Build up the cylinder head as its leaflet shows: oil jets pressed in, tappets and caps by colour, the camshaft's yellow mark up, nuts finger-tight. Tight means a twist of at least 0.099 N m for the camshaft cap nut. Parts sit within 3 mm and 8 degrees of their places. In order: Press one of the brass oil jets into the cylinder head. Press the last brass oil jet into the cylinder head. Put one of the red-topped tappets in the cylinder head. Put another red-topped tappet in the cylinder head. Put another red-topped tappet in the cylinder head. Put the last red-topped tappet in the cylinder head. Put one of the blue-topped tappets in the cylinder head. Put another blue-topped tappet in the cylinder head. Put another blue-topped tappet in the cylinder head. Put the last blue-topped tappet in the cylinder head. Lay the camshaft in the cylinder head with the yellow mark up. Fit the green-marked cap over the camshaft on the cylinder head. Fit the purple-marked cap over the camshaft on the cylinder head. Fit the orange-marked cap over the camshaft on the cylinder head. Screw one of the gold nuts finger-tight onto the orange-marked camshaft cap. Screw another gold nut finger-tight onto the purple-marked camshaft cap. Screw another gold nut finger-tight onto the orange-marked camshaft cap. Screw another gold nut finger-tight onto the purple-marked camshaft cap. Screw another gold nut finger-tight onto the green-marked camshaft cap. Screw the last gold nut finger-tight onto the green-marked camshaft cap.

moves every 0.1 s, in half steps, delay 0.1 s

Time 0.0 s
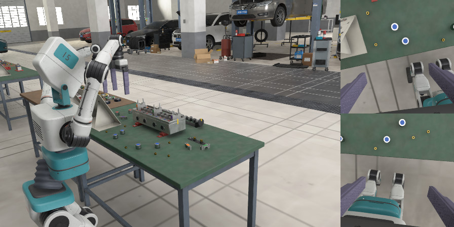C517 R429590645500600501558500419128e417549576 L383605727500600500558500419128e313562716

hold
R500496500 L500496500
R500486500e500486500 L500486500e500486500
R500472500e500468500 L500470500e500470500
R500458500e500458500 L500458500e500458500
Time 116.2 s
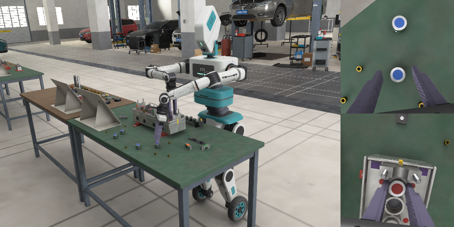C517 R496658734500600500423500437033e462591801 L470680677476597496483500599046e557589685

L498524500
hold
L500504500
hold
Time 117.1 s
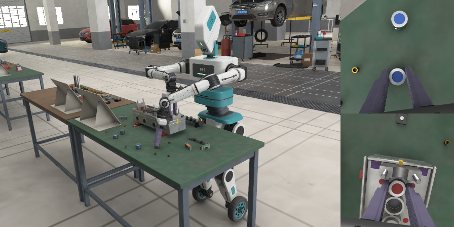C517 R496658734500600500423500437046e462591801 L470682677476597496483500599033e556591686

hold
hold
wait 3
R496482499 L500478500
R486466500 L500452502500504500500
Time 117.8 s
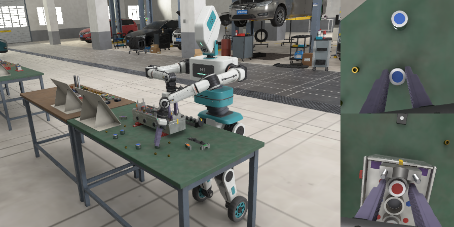C517 R496657734500600500423500437046e462591801 L469681677476597496483500599033e556590685

R453468505498508498500 L504426517500520500500e511450492
R420482507498516498503 L509412536500534500500
R402492508496528497500 L514414559500540498500
R402498506494538497506 L519426578500542498500
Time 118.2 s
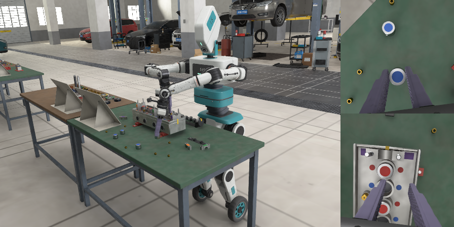C517 R481652736501600498416500446046e459589809 L471663684475597501505500600033e561579683

R400500506492542497500 L524438588500542500500
R398500506492542497503 L525446594502542500500e512460500
R398500508492542499500 L524454598502542498500
R398500508492542499504 L526460603500542498500
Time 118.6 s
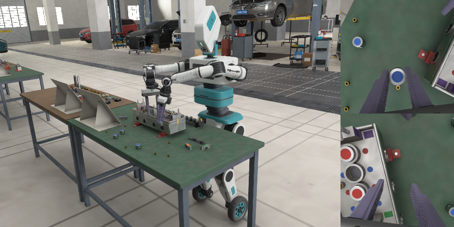C517 R459652737502600492403500476055e456591818 L477651704477597508536501593033e564570682

R398500506492542499500e495498523 L527468605500542498500
R398500506492542501500e496496516 L527474605502542498500
R398500506492542503500e499500510 L529484607502542498500
R398502506492542503500e498500502 L527492605500540500500
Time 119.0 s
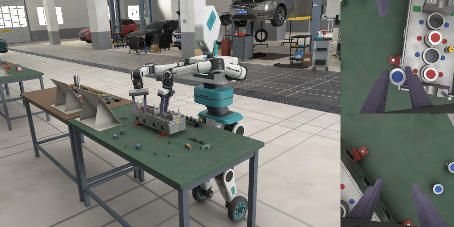C517 R434652739499599485401501512059e456591821 L484645730482597516566500575033e563566685

R398508506492542503500 L524504598500534500500
R398518508492542503500 L522518584502526500500
R404532506493540503500 L515528551502514500500e484508512
R419546504493540505500 L505528519e491504507
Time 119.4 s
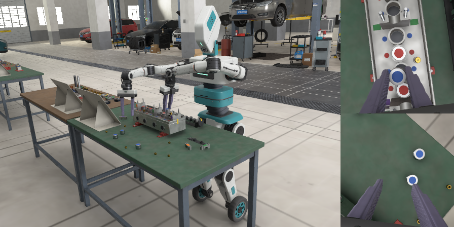C517 R415656741493598481408501538059e456593819 L488648744484597518577501563033e558567689

R447562501493536505500 L500518502e496506501
R474572498495530505500 L500506500
R492560499497518504500
R500536498
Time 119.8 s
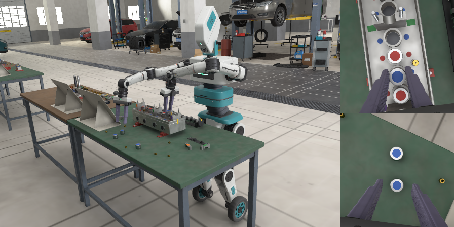C517 R407669742487597480418500558059e457599818 L488651745484597519577500563033e558567689

R500516500
hold
hold
R502500500
hold
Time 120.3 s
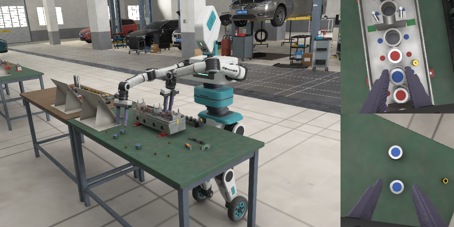C517 R407671742486597480418500558059e457600818 L488651745484597519577500563033e558567689

hold
L500504498
L500510498
L502512498
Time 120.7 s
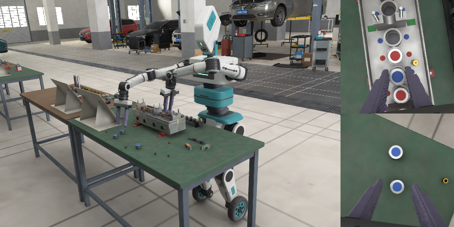C517 R407671742486597480418500558059e457600818 L488651744484597519577500564033e558568689

L502510498
L500510498
L500510500
L500510500
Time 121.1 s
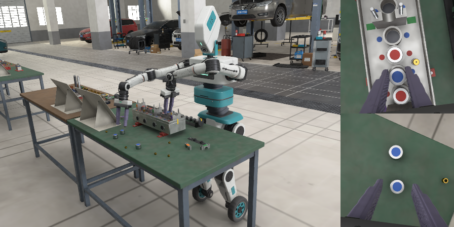C517 R407671742486597480418500558059e457600818 L488654744484597519577500563033e558569689

L500510500
L500510500
L500510500
L500510500
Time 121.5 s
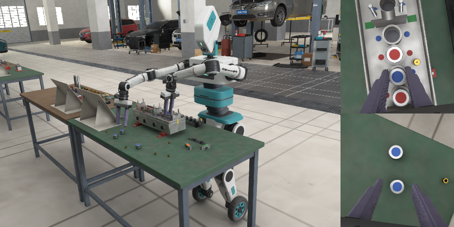C517 R407671742486597480418500558059e457600818 L488656744484597519577500564033e557570688

L500510500
L500510500
L500512500
L500500500
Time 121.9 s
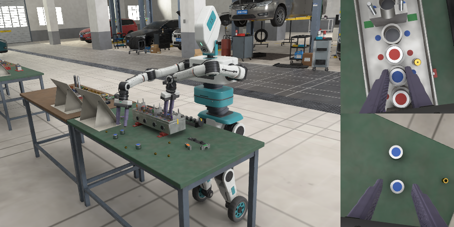C517 R407671742486597480418500558059e457600818 L488657744484597519577500564033e557571688

hold
hold
hold
hold
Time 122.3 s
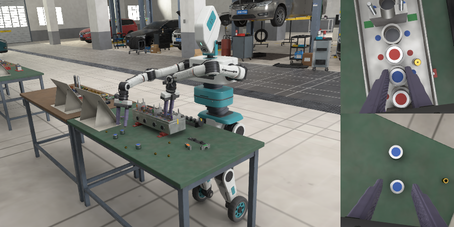C517 R407671742486597480418500558059e457600818 L488657744484597519577500564033e557571688

hold
R500502500
R498512500
R498524500500500500495
R498538500
R498546500500500500487
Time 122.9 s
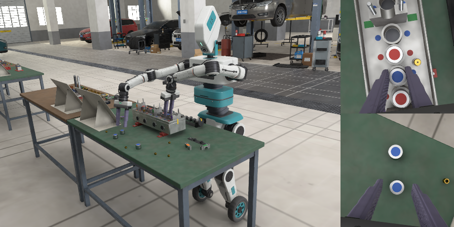C517 R407676742486597480418500558059e457602817 L488657744484597519577500564033e557571688

R498538502
R498524500
R498510500500500502500
hold
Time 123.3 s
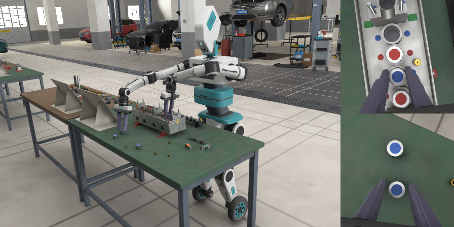C517 R406682742486597480418500558046e458605816 L488657744484597519577500564033e557571688

hold
R500500500500500500460 L500500500500500498512
R500500500500500500460
R500500500500500500460
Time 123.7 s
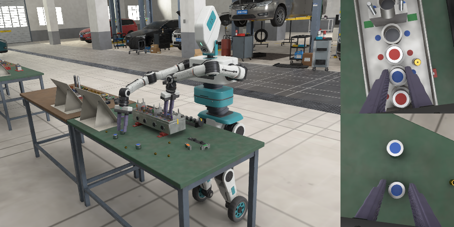C517 R406682742486597480418500558046e458605816 L488657744485597519577499564033e557571689

hold
R500500500500500500464
hold
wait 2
R500480500 L496482497
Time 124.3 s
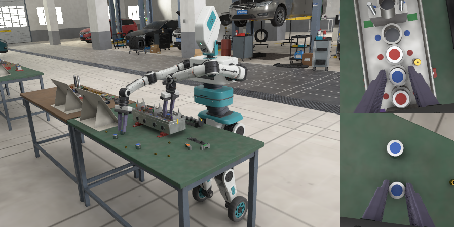C517 R406682742486597480418500558033e458605816 L488657744485597519577499564045e557571689

R502456502500498500500 L492466489502498502500
R511428510500482500500 L473468460502492502500
R521414521500466500500 L453482431504486503504e510506489
R533416537500458498500 L443492417507474505500
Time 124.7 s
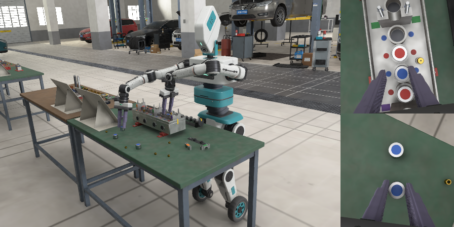C517 R408671743487597479413499550033e456600823 L484651738483597519575500567045e558571687

R547426553502458498500e489466573 L440496415509466509508
R556436563502458498500e495470580 L438498412506462511500
R561444567500458498500e500478583 L438500412506462513504
R562452572500456498500e506482584 L438498412506462513500
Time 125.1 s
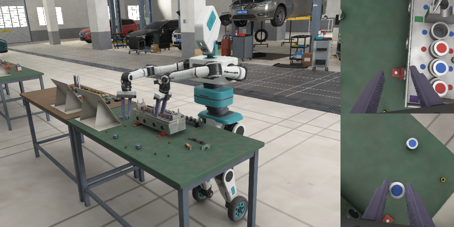C517 R418655755494597476402499521033e455594841 L470651719472594520556499583057e560575684

R566458574500456498500 L438498412504460513500
R568466576503458496500 L438498410502460514500
R570474579503458496500 L438502410502462514500
R570482579500456498500 L438510410502462514500e482520514
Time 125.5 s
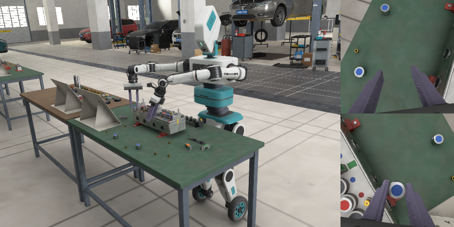C517 R435646773503597476401499485033e459592858 L455651697457589512526499597057e558580685

R569490581500458498500 L440518415502462514503e475522521
R564506574502466498500 L445530419500462516500
R554520562502476498500 L452546426498462514500
R533528537500486498500 L467564449498466514500
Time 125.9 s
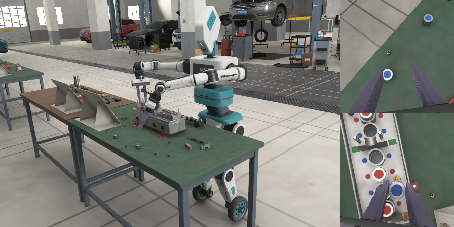C517 R448647788508597478408499461033e466591874 L443657680447585499497499600057e552587690

R512528514 L481572475496470512500
R504520503 L493558493497482508500
L496536499
L500518500
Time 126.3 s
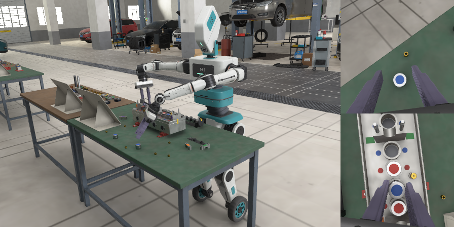C517 R450651790509597478409499459033e467592876 L441669676443582491483500599060e551594691

hold
hold
hold
hold
R500504502500500498500
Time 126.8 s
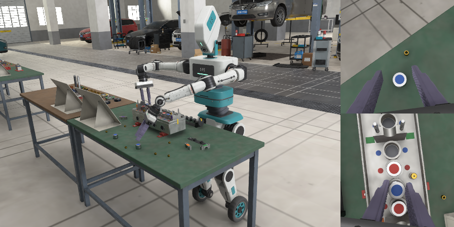C517 R450651790510597478409500459033e467592876 L441670676443581490483500599060e551594691

R498508502
R498510500
R500510500
R500510500
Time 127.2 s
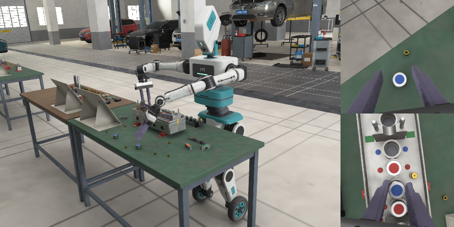C517 R450653790510597478409500459033e467593876 L441670676443581490483500599060e551594691

R500510500
R500510500
R500510500
R500510500
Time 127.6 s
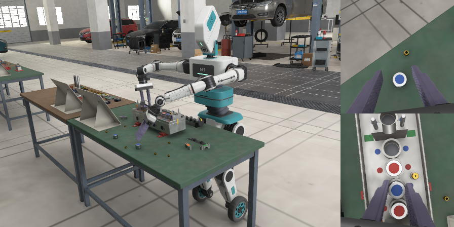C517 R450655790510597478409500459033e467593876 L441670676443581490483500599060e551594691

R500510500
R500510500
R500510500
R500510500
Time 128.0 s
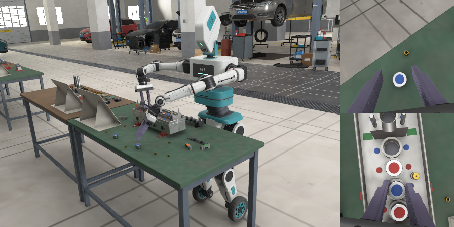C517 R450657790510597478409500459033e467594876 L441670676443581490483500599060e551594691

R500510502
R500500500
hold
hold
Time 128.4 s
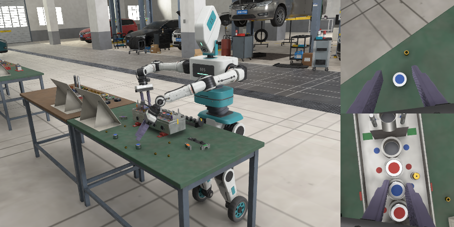C517 R450657790510597478409500459033e467594876 L441670676443581490483500599060e551594691

hold
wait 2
L500502500
L500512500
L498524500500500500494
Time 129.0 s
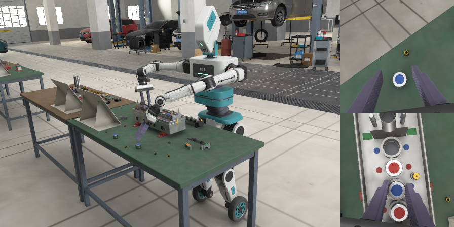C517 R450657790510597478409500459033e467594876 L441671676443581490484500599060e551595692

L498538502
L498546502500500498485
L498538502
L500524500
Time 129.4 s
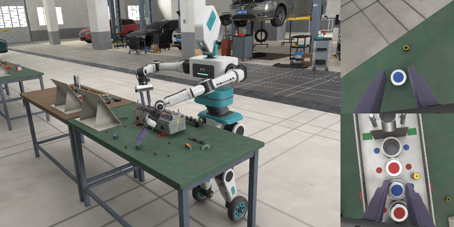C517 R450657790510597478409500459033e467594876 L440680677444582491483500599045e549601695

L500510500
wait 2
R500500500500500500512 L500500500500500500460
L500500500500500500460
L500500500500500500460
